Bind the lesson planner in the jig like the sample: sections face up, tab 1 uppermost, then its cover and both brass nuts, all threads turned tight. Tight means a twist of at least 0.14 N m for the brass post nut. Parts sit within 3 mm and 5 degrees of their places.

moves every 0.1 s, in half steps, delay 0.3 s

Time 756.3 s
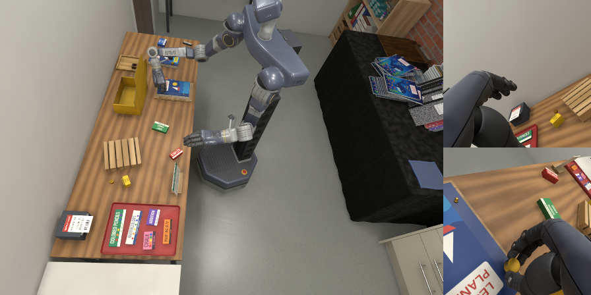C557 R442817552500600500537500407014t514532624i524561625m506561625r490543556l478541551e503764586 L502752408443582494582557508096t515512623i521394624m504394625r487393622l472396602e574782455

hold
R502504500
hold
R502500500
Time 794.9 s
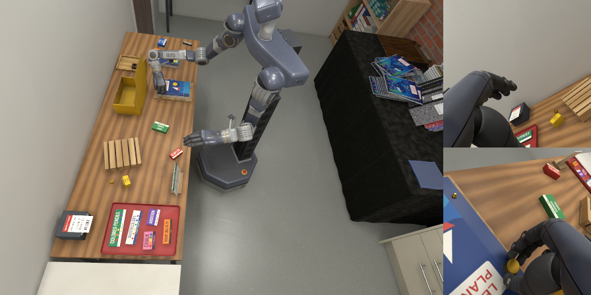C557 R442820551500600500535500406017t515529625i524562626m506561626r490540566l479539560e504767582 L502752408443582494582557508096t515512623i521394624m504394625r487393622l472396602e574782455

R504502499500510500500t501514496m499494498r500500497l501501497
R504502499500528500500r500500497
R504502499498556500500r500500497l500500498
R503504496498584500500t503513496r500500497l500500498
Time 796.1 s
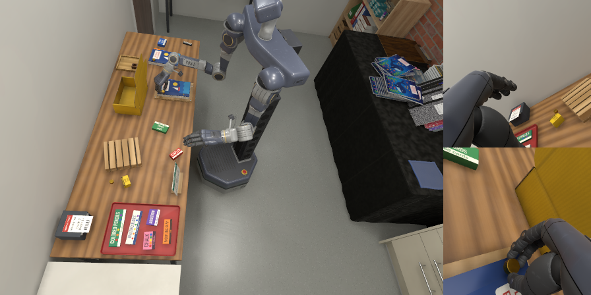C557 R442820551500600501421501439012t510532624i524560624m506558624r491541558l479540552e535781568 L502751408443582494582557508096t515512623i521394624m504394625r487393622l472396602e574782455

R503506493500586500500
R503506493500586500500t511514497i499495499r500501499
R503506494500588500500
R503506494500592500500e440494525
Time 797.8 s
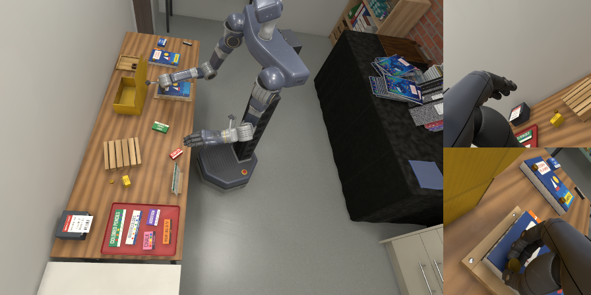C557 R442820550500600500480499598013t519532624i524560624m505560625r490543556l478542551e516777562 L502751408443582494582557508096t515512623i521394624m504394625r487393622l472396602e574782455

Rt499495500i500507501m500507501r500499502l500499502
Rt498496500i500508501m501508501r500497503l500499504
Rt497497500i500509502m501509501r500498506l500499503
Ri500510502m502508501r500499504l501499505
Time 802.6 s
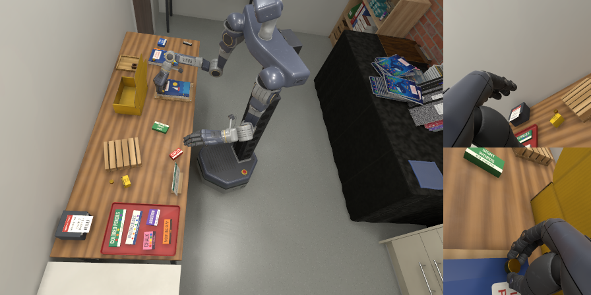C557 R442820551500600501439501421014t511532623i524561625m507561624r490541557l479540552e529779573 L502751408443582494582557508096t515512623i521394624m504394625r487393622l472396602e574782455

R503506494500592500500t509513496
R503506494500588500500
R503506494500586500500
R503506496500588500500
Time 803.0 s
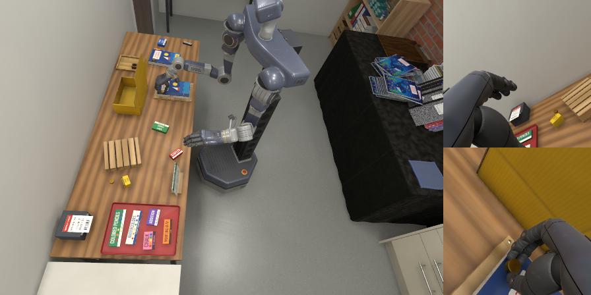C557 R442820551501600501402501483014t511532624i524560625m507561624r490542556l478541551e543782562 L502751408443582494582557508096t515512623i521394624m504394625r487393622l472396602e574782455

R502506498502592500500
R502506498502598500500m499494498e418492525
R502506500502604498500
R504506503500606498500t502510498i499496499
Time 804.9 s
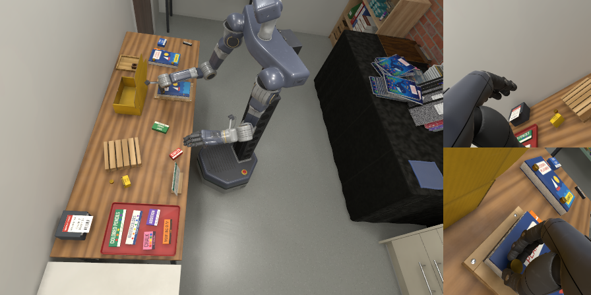C557 R442820550499600500480500598015t520532624i523560624m506565624r490543556l478542551e516777562 L502752408443582494582557508096t515512623i521394624m504394625r487393622l472396602e574782455

Rm500504501
R504502503500496498500
R504502503500480500500
R504502503498460500500i499503501
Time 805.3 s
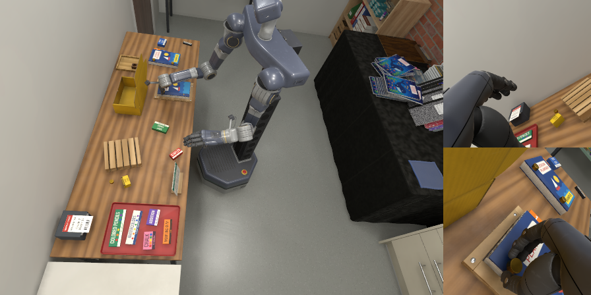C557 R442820550499600500480500598021t520529624i523563624m506568624r490543556l478542551e516777562 L502752408443582494582557508096t515512623i521394624m504394625r487393622l472396602e574782455

R504502501498436500500
R504502499498420500500i500502501
R504504499498414500500i501501501
R502504498498412500500i501500501m500500501
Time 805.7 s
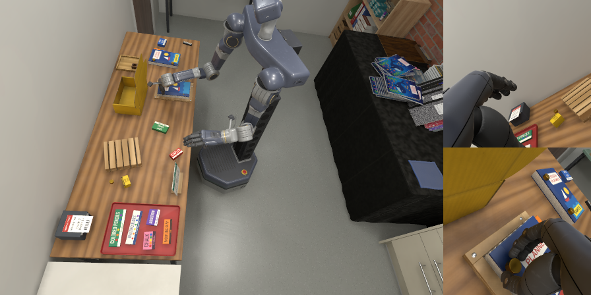C557 R442820550500600500460500592023t520529624i523565624m506570624r490543556l478542551e520779564 L502752408443582494582557508096t515512623i521394624m504394625r487393622l472396602e574782455

R503504496498410500500i501499500m500499500
R503504496498422502500m500497500
R500504498500456502500i501498500m500497499
R502502500500486502500
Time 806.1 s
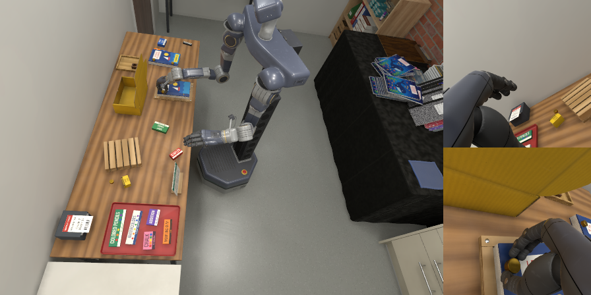C557 R443820550500600500413500550024t520529624i523566625m506570625r490543556l478542551e538782564 L502751408443582494582557508096t515512623i521394624m504394625r487393622l472396602e574782455

Ri500499500m500499500
hold
Rt495502501i500497501m500497501r500498510l501498509
R502502500i500498501
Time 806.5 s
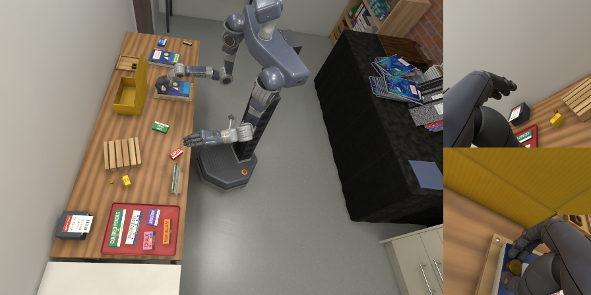C557 R443820550499600500403499524022t520529624i524564625m506567624r490543556l478542551e544783561 L502752408443582494582557508096t515512623i521394624m504394625r487393622l472396602e574782455

Rt496502501i500497501m500496501
Rt498504500i500495500m500496500
Rt498505500i500494500m501500500
Rt498501500i500494500m500501500
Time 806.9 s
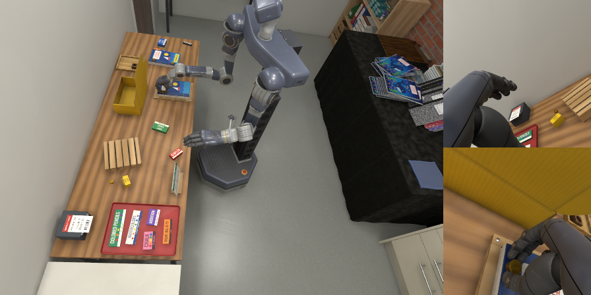C557 R443820550499600500403499524018t517530625i523563626m506565625r490540565l479539559e545783561 L502751408443582494582557508096t515512623i521394624m504394625r487393622l472396602e574782455

Rt498503499i500498499m500498499
Rt500511496i499495497m499492497r500500499l500500499
Rt501520493i498492496m500490496r500500497l500500497
Rt502523491i498490496m500489495
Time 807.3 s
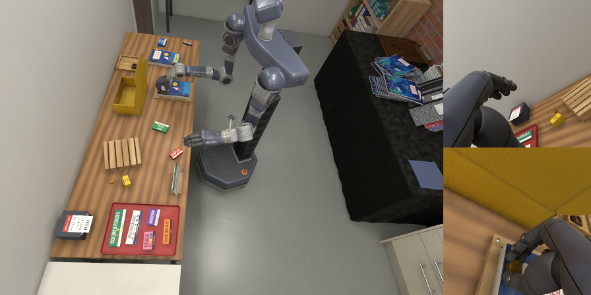C557 R443820550499600500403499524015t516531625i524558626m506565626r490541566l479539560e545782561 L502752408443582494582557508096t515512623i521394624m504394625r487393622l472396602e574782455

R502504502500504500500t502521492r500500497l501500497
R502504502500520498500m499489496r500500497l501501498
R501504504500538498500l501501498
R503506505500554500500t500518493r500500497l500500498
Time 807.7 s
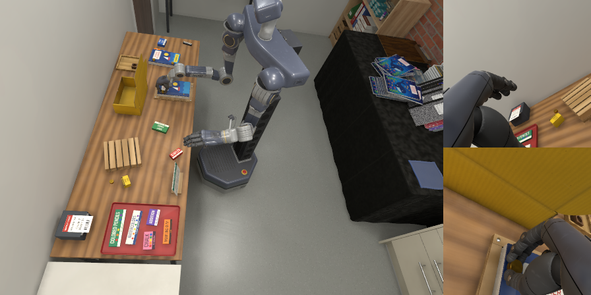C557 R443820550499600500403499524011t516534624i523557625m507563625r490541563l479540557e545783561 L502752408443582494582557508096t515512623i521394624m504394625r487393622l472396602e574782455

R505506507500564500500t498517494i499494498m499488496l500500498
R507506507500566498500t495513495m500489496r500501497l500500498e441492521
R507506507501568496500e431488517
R509506508501568496500t495511496i499496498r500501498l500501498e430486505
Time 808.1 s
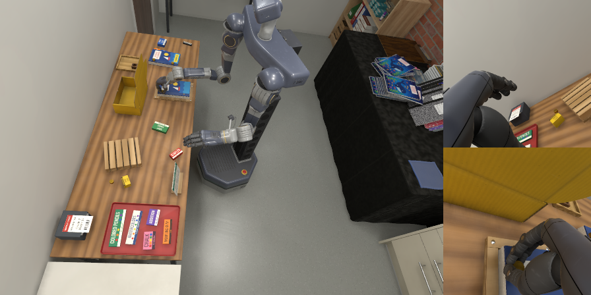C557 R442820550499600500415499552003t521540622i523552623m506563625r490541560l479540554e541782562 L502752407443582494582557508096t515512623i521394624m504394625r487393622l472396602e574782455

R509506504500568498500t494512495i499495498r500501498e432486495
R512506502500568498500
R512504502499560496500
R512504500499534496500
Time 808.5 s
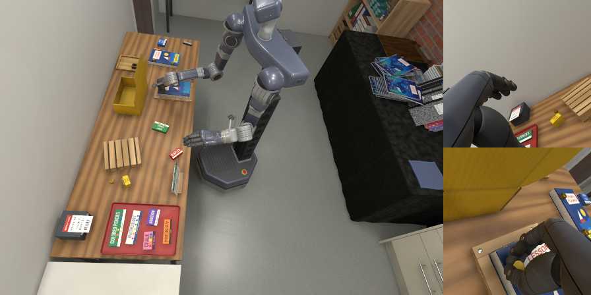C557 R441820550499600500449499586003t520539623i523552623m507564625r490542557l478541552e527780565 L502752408443582494582557508096t515512623i521394624m504394625r487393622l472396602e574782455

hold
hold
R514504501498502498500t496508497i499497499m499492497
Rt499502500i500499500m500498500
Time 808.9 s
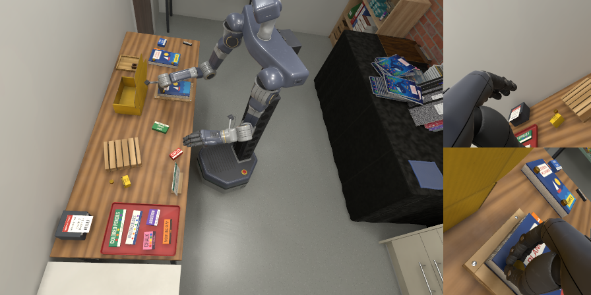C557 R441820551499600501479499598003t519539623i523551623m507564625r490542556l478541551e516777563 L502752408443582494582557508096t515512623i521394624m504394625r487393622l472396602e574782455

Rt500499500i500501500m500501500
Rt500498500i500502500m500502500
R512506500t499496500i500503500m500503500
Rt498493500i500507500m500505500r500500501l500500501
Rt497490501i501513501m499507501r500499504
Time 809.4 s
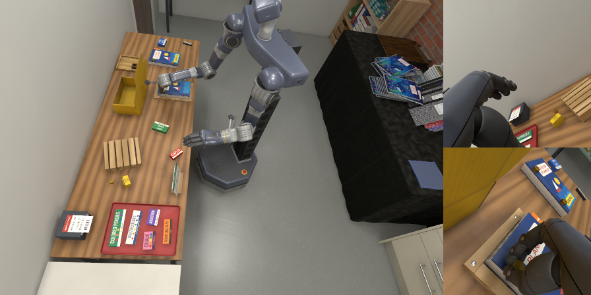C557 R441820550499600500479500598006t520538623i524553624m507566625r490542556l478541551e516777563 L502752408443582494582557508096t515512623i521394624m504394625r487393622l472396602e574782455

Rt496491501i500515501m499507501l501498505
Ri500514501m498507501r500499507l500499503
Rt498497501i498511501m499506501
R504504503500496500500i499509500r500499505l500500502
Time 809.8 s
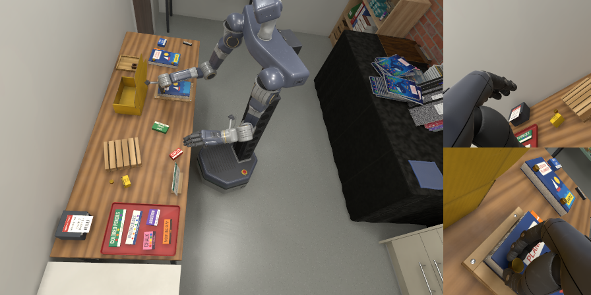C557 R442820550499600500480500598018t519532623i524560624m507569624r490542558l478541552e516777563 L502752408443582494582557508096t515512623i521394624m504394625r487393622l472396602e574782455

R503504505500480500500t499499500i499506501r500500502
R503504505498460500500l500500502
R503504507498438500500i500502502r500500501l500500502
R503504505498422500500i500500501m500501501
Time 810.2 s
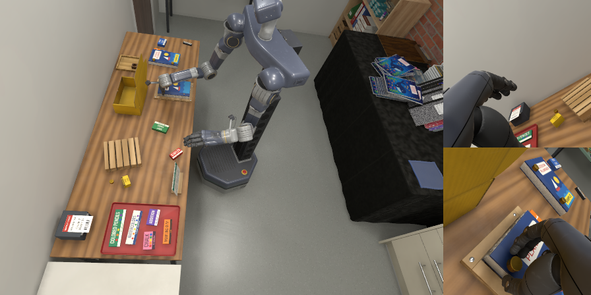C557 R442820550499600501478499598033t516525625i523572625m506575625r490540565l478540556e517777563 L502752407443582494582557508096t515512623i521394624m504394625r487393622l472396602e574782455

R502504502496414499500i501499501
R500506498498410500500i501498500m500496500l501500501
R503506496498410500500i501497500m501496500l501499501
R503506496498422500500i501496500m501496500
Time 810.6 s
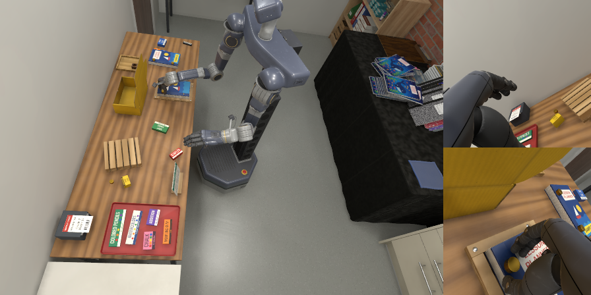C557 R443820551499600501440499580035t515525624i522574626m506577625r490540566l478540558e529781565 L502751408443582494582557508096t515512623i521394624m504394625r487393622l472396602e574782455

R502504498498456500500i501495500
R502504498500486500500i502496500
Ri502496500m500499500
Ri502496500m500497500
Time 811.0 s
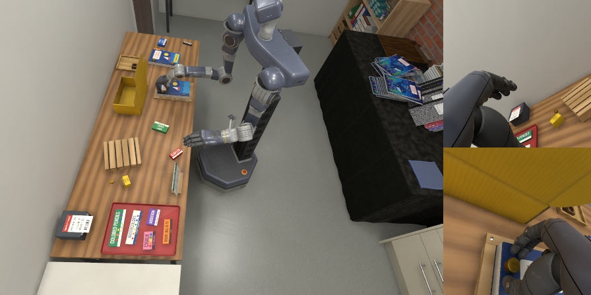C557 R443820552499600500405499530032t515525624i522572626m506572625r490540566l479539559e544783561 L502752408443582494582557508096t515512623i521394624m504394625r487393622l472396602e574782455

hold
R505506497498502498500i501496499
R502508498498516498500
R502508498498526498500i500498499
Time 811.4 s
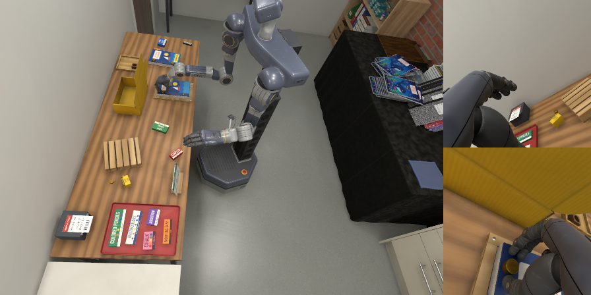C557 R442820552499600501403499524030t515525624i524570626m507571626r490540566l479539559e545783561 L502751408443582494582557508096t515512623i521394624m504394625r487393622l472396602e574782455

R502508500500518498500
R502508500500508498500i499502500
hold
Rm499501500
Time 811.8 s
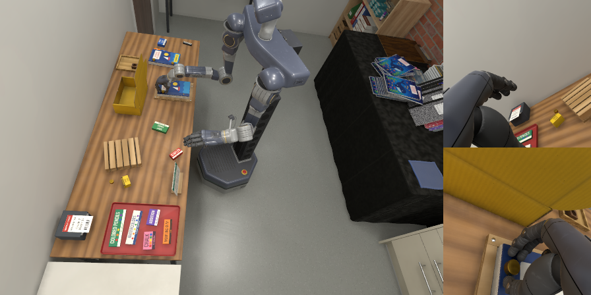C557 R442820551499600500406499534027t514525624i525566625m507569625r490540566l479539559e543782561 L502752408443582494582557508096t515512623i521394624m504394625r487393622l472396602e574782455

R504506501t502504500i500496500m499495500
R504504501i500496500
R504500501t501504500
Rt500504500i500496500m500495500
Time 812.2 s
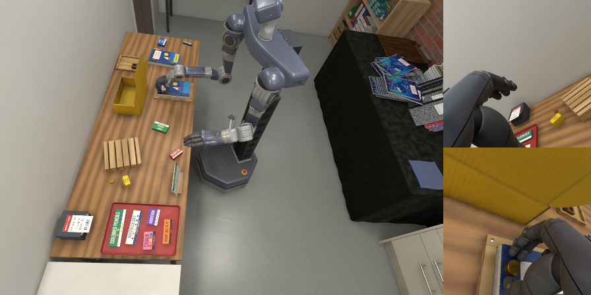C557 R442820551499600500407499537028t514525624i524568625m506569625r490540566l479539559e542782562 L502752408443582494582557508096t515512623i521394624m504394625r487393622l472396602e574782455

R504500501500502500500i500496500m501495500
R504500501500514500500t500501500i500496500
R502500500500528500500t500498500i500495500m501500500
R502502500500536500500t500501500i499500500m500499500
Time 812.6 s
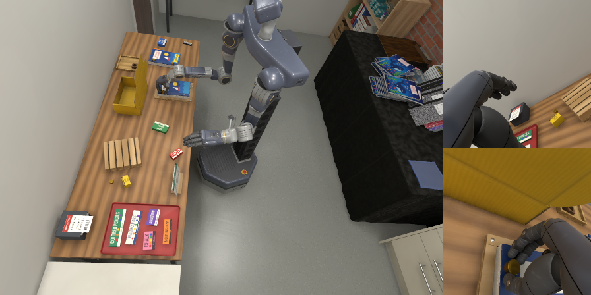C557 R442820551500600500407500537019t515529624i524564625m506562625r490540566l479539559e543783562 L502752408443582494582557508096t515512623i521394624m504394625r487393622l472396602e574782455

R502502500500536500500t501513496i499495498m499493497r500500498l500500499
R504500503500522500500t502525492i498490496m499488495r500500497l500500497
R504500503500508500500t504530488i498486495m499485493l501500497
R502500502r500500497
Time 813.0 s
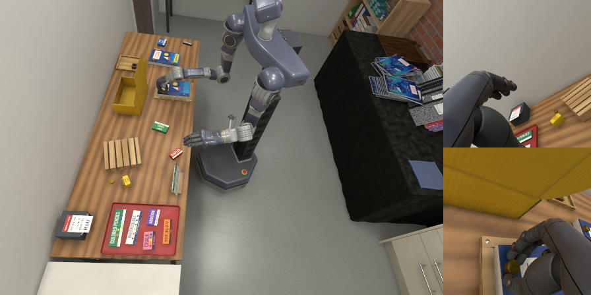C557 R442820551499600500417499556017t515529624i524561625m507561626r490540566l479539559e539782563 L502752408443582494582557508096t515512623i521394624m504394625r487393622l472396602e574782455

Ri497486495m499485493r500500497l501501497
R500500502500504500500r500500497
R502500500500522498500r500500497e473496513
R502500500500540498500r500500497l500500498
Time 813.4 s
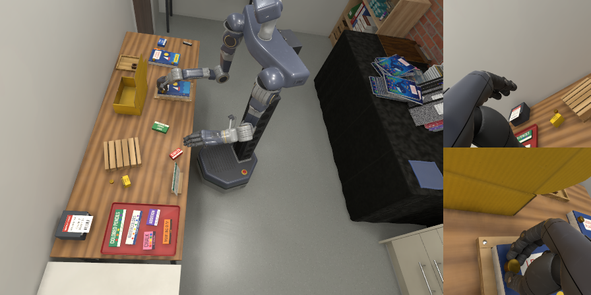C557 R443820551499600500421499561013t515532624i524560625m507560625r490540563l479539556e537782564 L502752408443582494582557508096t515512623i521394624m504394625r487393622l472396602e574782455

R502500502500546500500
R502500500500542500500
R502500500500526500500t506529488r499501498l500501499
hold
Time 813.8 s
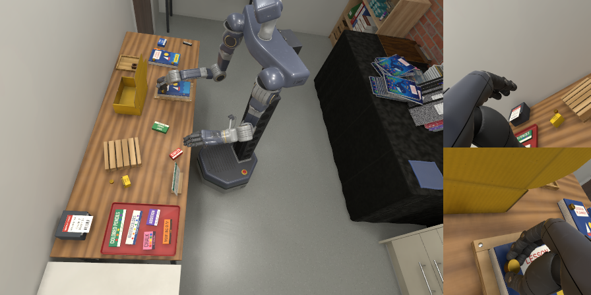C557 R442820551500600500435500576013t514532624i524559625m507560625r491540559l479540553e532781565 L502752408443582494582557508096t515512623i521394624m504394625r487393622l472396602e574782455

hold
R502500502498520500500r500501499l500501499
R502500502498540500500
R502500500500546498500
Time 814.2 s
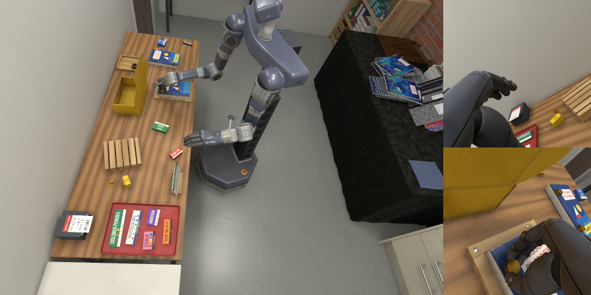C557 R442820551499600500447499585013t513532624i524559625m508560625r490541557l479541552e526780565 L502752408443582494582557508096t515512623i521394624m504394625r487393622l472396602e574782455

R502500500500544498500r500501499
R502500500500528500500
hold
hold
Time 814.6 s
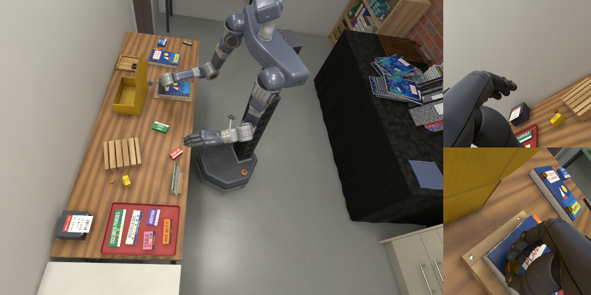C557 R442820551500600500472500596013t514532624i524559625m508560625r490541557l478542551e520778564 L502752408443582494582557508096t515512623i521394624m504394625r487393622l472396602e574782455

R502500502500496500500t506522492i498490496m498488495r500501500
R502500502500490500500t502508498i499497499m499496498
R502500500498478500500t500499500i500501500m500501500r500499500
R502500500498462500500t499498500i500502500m501503500r500499500
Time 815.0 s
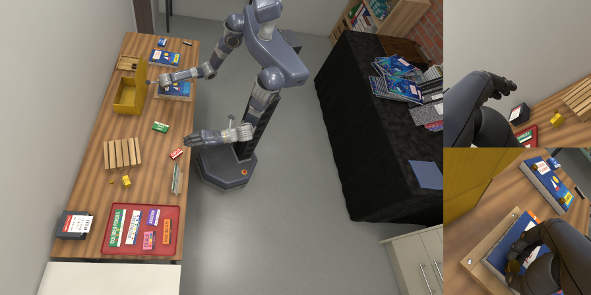C557 R442820551500600500480500598013t513532624i524559625m508560625r490542556l478542551e516777563 L502751408443582494582557508096t515512623i521394624m504394625r487393622l472396602e574782455

R502500500498432500500t499497500i500503500m501504500
R502500498498408500500t499497500i500504500m501504500
R503500496498402502500t500495500i500508500m500508500r500499504l500500503
R503500496498404502500t501496500i500508500m499508500l500499503
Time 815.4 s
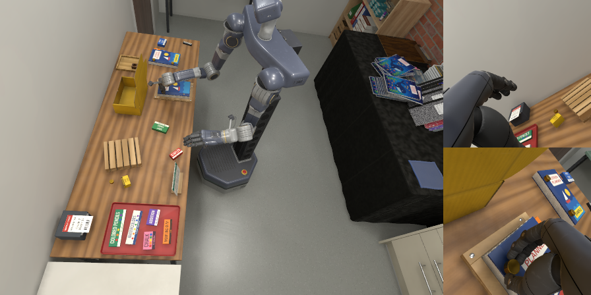C557 R442820551500600500458500591018t514529624i524561625m507562625r490541556l478542551e521779564 L502752408443582494582557508096t515512623i521394624m504394625r487393622l472396602e574782455

R502500498500408502500t502498500i500508500m499507500r500499507l501498506
R500500500499412504500i500505501m498504501
R500498502499414504500i500502501m499501501r500500504l500500503
R502498502500412502500m499500501l500500502
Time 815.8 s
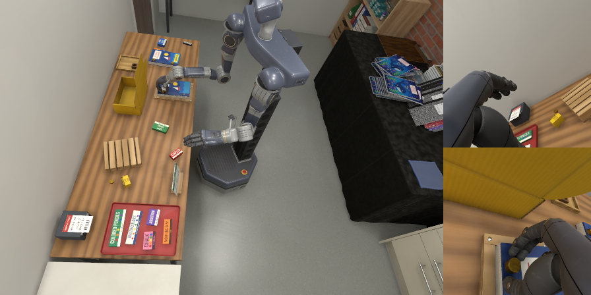C557 R443820551501600500409501541030t514524624i524569625m507569625r490540560l478541554e540782563 L502751408443582494582557508096t515512623i521394624m504394625r487393622l472396602e574782455

R502500502500410502500i500498500m500499500r500500502l500500502
R500500500498404502500i500497500m500498500e455494544
R500498500498398500500
R501498504500394500500i500498500
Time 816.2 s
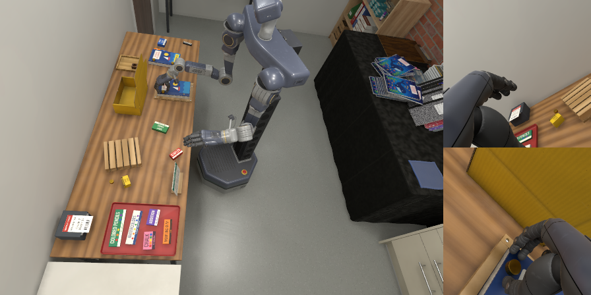C557 R443820551500600500403500477032t515524624i524572626m506571626r490540565l479540558e545783560 L502752408443582494582557508096t515512623i521394624m504394625r487393622l472396602e574782455

R502498500498392502500
R502498500498394502500
R502498500500398500500
R502498500500430500500
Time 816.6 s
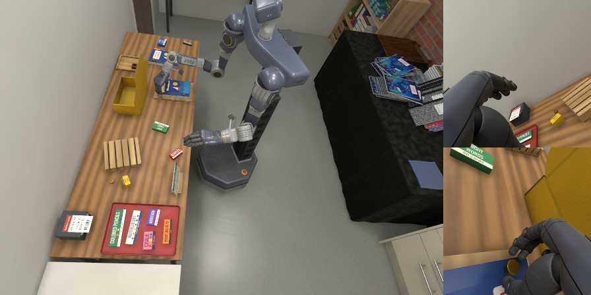C557 R443820551500600500446500416030t515524624i524569626m506569625r490540566l479540559e532780572 L502752408443582494582557508096t515512623i521394624m504394625r487393622l472396602e574782455

R502496500498472500500
R504498499
R504498499500500500500
hold
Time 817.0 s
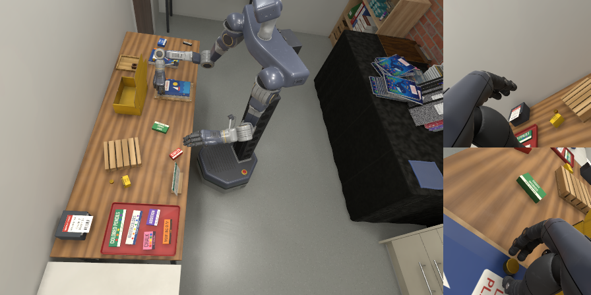C557 R442820551500600500503500400029t515524624i524569626m506569625r490540566l479540559e514772583 L502752408443582494582557508096t515512623i521394624m504394625r487393622l472396602e574782455

hold
Rt500506500i500494500m501495500
Rt500510500
Ri500494500m500494500
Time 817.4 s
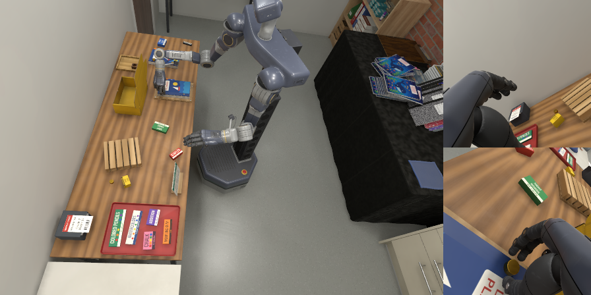C557 R443820551500600500504500400029t515524624i524569626m506569625r490540566l479540559e513771583 L502751408443582494582557508096t515512623i521394624m504394625r487393622l472396602e574782455

Rt500501500i500495500m500494500
Rt500501499i500498499m500499499
Rt501507498i499497499m500498499r500500499l500500499
Rt501513496i499495498m499496497r500500497l500500497
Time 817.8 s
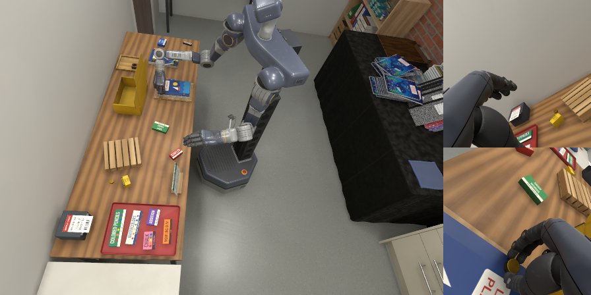C557 R443820551500600500504500400017t515531625i524563626m506564626r490540566l479540559e513771583 L502751408443582494582557508096t515512623i521394624m504394625r487393622l472396602e574782455

Rt501514496m499495498
R502498500500506500500t501514496i499494498m500494498r500500497l501501497
R502498498500522500500m500495498r500500497l501501498
R502500498500544500500i499494498l501501498e540522492
R502500498502566500500r500500497l500500498
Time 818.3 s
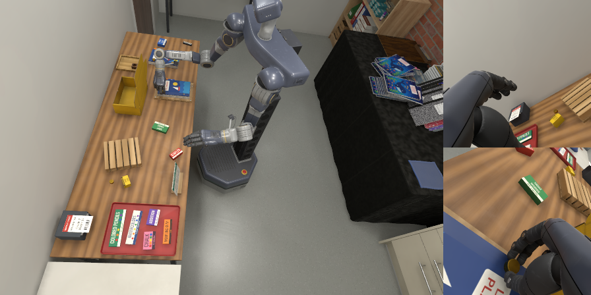C557 R443820551500600500504500400015t515532624i524561625m506562624r490540563l479540557e513771583 L502751408443582494582557508096t515512623i521394624m504394625r487393622l472396602e574782455

R502500498502580500500t503511497l500500498
R502498498500588500500t504512497r500500497l500500498
R502498498500590500500m500495498l500500498
R502500498502588500500t505513496r499501498l500501498
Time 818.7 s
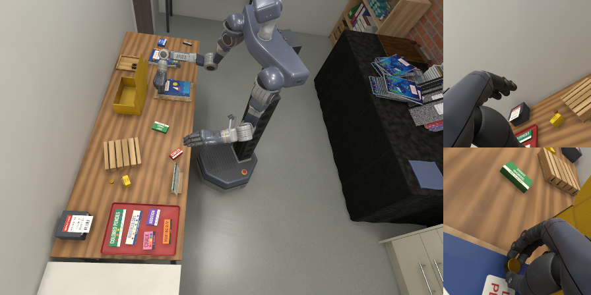C557 R443820551500600500473500404014t513532624i524561625m506561624r490540560l479541554e522776580 L502752408443582494582557508096t515512623i521394624m504394625r487393622l472396602e574782455

R502500498502588500500t506513496
R502500498502588500500
R500498500502576500500m500494498r500501499
R500498502500542500500
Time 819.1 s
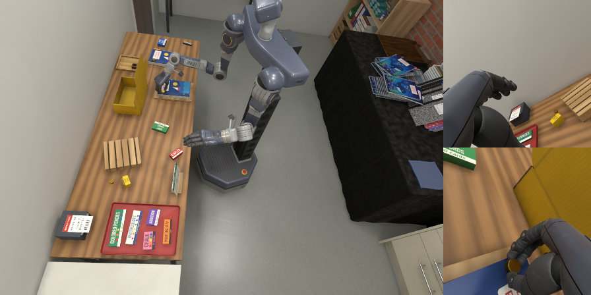C557 R443820551500600500420500440014t512532624i524560625m506561624r490540558l479541552e538782567 L502751408443582494582557508096t515512623i521394624m504394625r487393622l472396602e574782455

R500498502500512502500
hold
Rm500492497r500502499
R502500500500514500500
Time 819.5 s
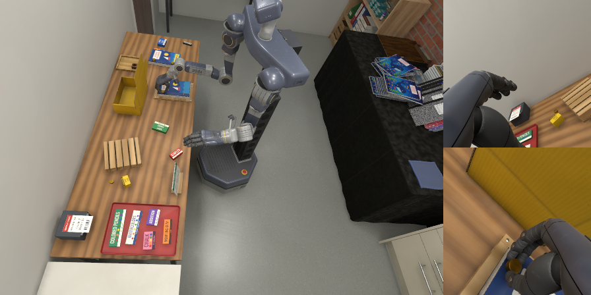C557 R443820551500600500401500487014t514533624i524560625m506563625r490541556l478542551e545783561 L502752407443582494582557508096t515512623i521394624m504394625r487393622l472396602e574782455

R502500500500546498500
R502500500500572498500
R504500503502584498500
R504502503502588498500
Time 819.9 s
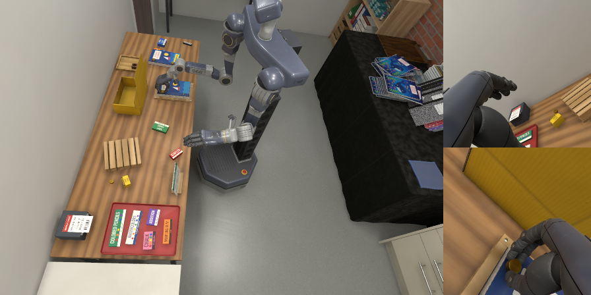C557 R443820551499600500400499491014t514533624i524560625m507563625r490543556l478542551e546783560 L502752408443582494582557508096t515512623i521394624m504394625r487393622l472396602e574782455

R503502505500592500500t499509498i499498500
R505502507500596500500e410486525
R507502507500600498500t497505498m498489495
R509502508501602496500t497506498m498487495
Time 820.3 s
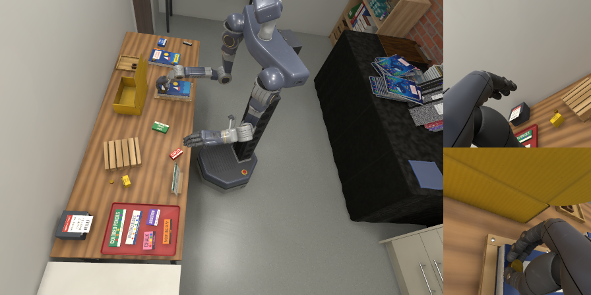C557 R442820550500600500412500547009t519536623i523557624m507565626r490543556l478542551e540782563 L502752407443582494582557508096t515512623i521394624m504394625r487393622l472396602e574782455

R509500504501576496500t497509497i500498499m499486494
R510500502501536496500m499488495
hold
R510500500498502498500
